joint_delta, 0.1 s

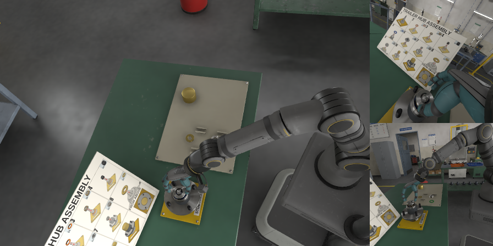R joints -23 20 15 99 -1 20 24, 466 348 132, -11 33 -94, 95 32 0, 45, tips 12 11 104, 20 68 105, 5 68 105. Torso joints 526. Base. Camera 201 484 1059, 35 -33 -88, -84 -52 -14

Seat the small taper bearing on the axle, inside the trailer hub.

R452500459491450516544486t500509500i500492500m500492500 B500500500
